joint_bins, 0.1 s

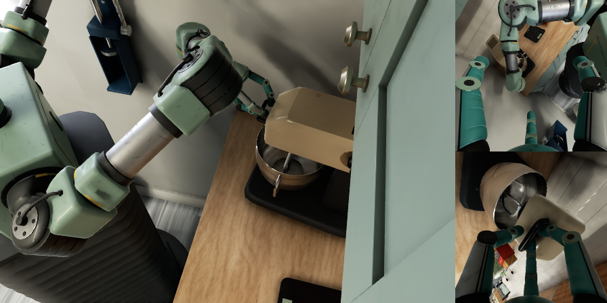R joints 117 0 -120 93 -141 127 -86, 562 -106 292, 44 -66 -61, 35 -50 79, 23, tips 0 -23 146, 19 11 147, -12 7 147. L joints 121 32 -37 102 -101 128 -109, 302 86 638, 22 -65 -73, -95 -30 -2, 142, tips 0 82 147, 71 -41 147, -71 -41 147. Torso joints 478. Camera 202 -584 971, 26 50 -82, 86 -50 -3

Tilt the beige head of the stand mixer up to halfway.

128 128 128 128 128 128 128 36 128 128 128 128 128 128 130 127 128 128 128 128 128 128 128 128 255 128 128 128 128 128 128 128 128 128 128
